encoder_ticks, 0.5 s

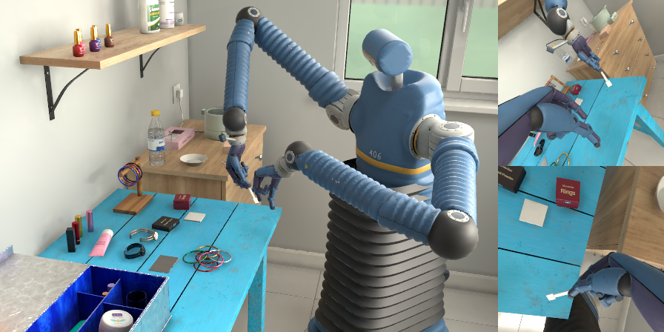R joints -21 135 17 134 117 -44 125, 500 -231 85, -18 71 -68, 18 -66 -73, 0, tips 17 39 144, 15 53 142, 7 36 77, -9 36 58. L joints 90 44 -78 127 81 -52 9, 565 -14 119, 5 -17 -98, -25 95 -18, 22, tips 16 -15 144, 15 -67 142, 6 -36 80, -9 -31 71. Torso joints 222. Camera 1456 1312 838, -49 -79 -35, -85 52 2
1808,3579,2239,3568,3379,1553,3466,0,17,39,144,15,53,142,7,36,77,-9,36,58,3071,2552,1162,3495,2968,1460,2146,22,16,-15,144,15,-67,142,6,-36,80,-9,-31,71,222

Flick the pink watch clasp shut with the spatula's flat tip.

1707,3589,2432,3478,3276,1330,3409,0,16,51,141,17,41,137,7,36,75,-9,36,58,3069,2553,1161,3496,2967,1462,2146,20,15,-16,144,15,-67,142,6,-34,80,-9,-31,71,223
